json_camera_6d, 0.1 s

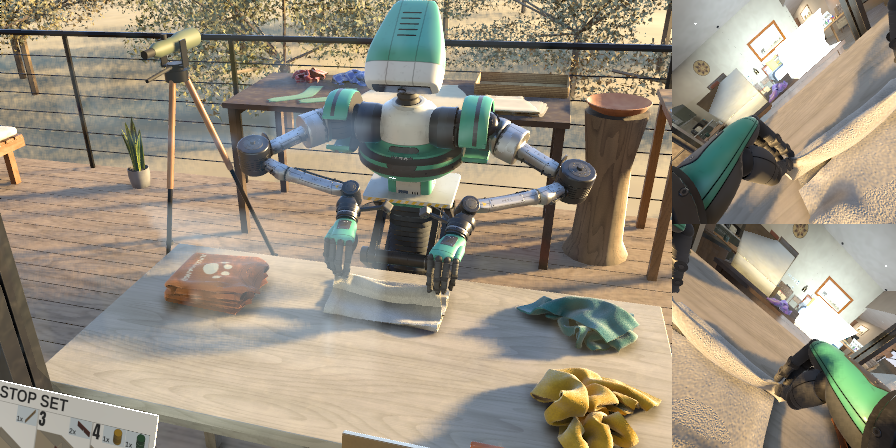R 25 122 1651, -5 99 9, -22 8 -97, 0, tips 13 37 124, 21 53 126, 3 52 125, -13 47 122, -27 49 109. L 239 155 1565, -16 98 13, 47 -4 88, 0, tips 14 -39 124, 22 -51 126, 3 -48 126, -12 -47 122, -27 -49 109. Base. Camera 1733, -4 -89 -45
{"right": {"position": [0.025, 0.122, 1.651], "rotation": [0.974, 0.073, -0.212, -0.218, 0.081, -0.973], "gripper": 0.000, "thumb": [0.013, 0.037, 0.124], "index": [0.021, 0.053, 0.126], "middle": [0.003, 0.052, 0.125], "ring": [-0.013, 0.047, 0.122], "little": [-0.027, 0.049, 0.109]}, "left": {"position": [0.239, 0.155, 1.565], "rotation": [-0.867, -0.202, 0.456, 0.473, -0.044, 0.880], "gripper": 0.000, "thumb": [0.014, -0.039, 0.124], "index": [0.022, -0.051, 0.126], "middle": [0.003, -0.048, 0.126], "ring": [-0.012, -0.047, 0.122], "little": [-0.027, -0.049, 0.109]}, "base": [0.000, 0.000, 0.000]}

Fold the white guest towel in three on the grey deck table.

{"right": {"position": [0.027, 0.126, 1.660], "rotation": [0.970, 0.082, -0.227, -0.233, 0.071, -0.970], "gripper": 0.000, "thumb": [0.021, 0.078, 0.102], "index": [0.019, 0.030, 0.114], "middle": [0.005, 0.041, 0.119], "ring": [-0.013, 0.047, 0.122], "little": [-0.027, 0.049, 0.109]}, "left": {"position": [0.241, 0.158, 1.572], "rotation": [-0.867, -0.203, 0.456, 0.473, -0.044, 0.880], "gripper": 0.000, "thumb": [0.021, -0.077, 0.103], "index": [0.018, -0.026, 0.113], "middle": [0.006, -0.036, 0.118], "ring": [-0.012, -0.047, 0.122], "little": [-0.027, -0.049, 0.109]}, "base": [0.000, 0.000, 0.000]}
